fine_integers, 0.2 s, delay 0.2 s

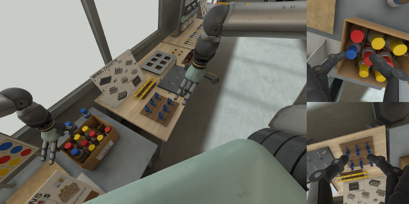R 444 -338 375, 0 0 -100, -50 87 0, 37, tips 0 -28 145, 23 102 129, 0 26 147, -23 100 132. L 465 327 203, -11 4 -99, 78 -62 -11, 46, tips 0 32 145, 23 -102 129, 0 -31 147, -23 -101 130. Base. Camera 126 -26 802, 57 -21 -79, -34 -94 0
44355,-33772,37498,-8136,30336,28,3681,0,-2837,14506,2303,10229,12919,0,2614,14651,-2303,9993,13156,46506,32730,20299,-27505,-13315,1179,4606,0,3244,14475,2303,-10231,12926,0,-3132,14677,-2303,-10131,13041,0,0,0

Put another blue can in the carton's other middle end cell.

44348,-33749,37519,-8138,30341,26,3675,0,-2811,14507,2303,10265,12873,0,2645,14644,-2303,10327,12820,49487,33671,20134,-21417,-22062,1409,4623,0,3196,14495,2303,-10250,12907,0,-3118,14683,-2303,-10280,12897,7,-2,-5
